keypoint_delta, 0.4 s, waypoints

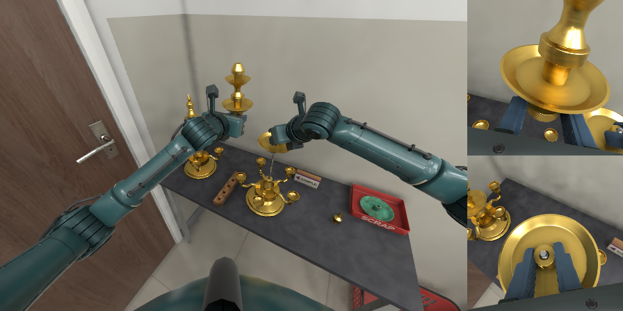R 139 331 465, -19 71 68, 96 0 27, 22. L 11 273 503, 41 27 87, 90 0 -43, 36. Base. Camera 662, 0 65 76, 100 0 0

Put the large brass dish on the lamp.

R500573499519499505480499494 L500498498490498506509498497 B500500500
